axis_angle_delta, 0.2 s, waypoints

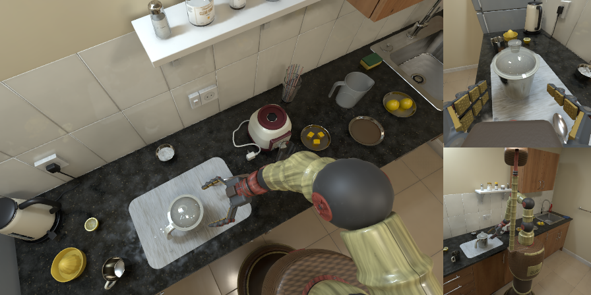R 429 292 145, -2 82 -57, 100 3 0, 132. Base. Camera 226 237 1062, 42 -5 -90, -23 -97 -5

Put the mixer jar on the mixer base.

position: -0.1 0.5 -0.5
base: 0.0 0.0 0.0
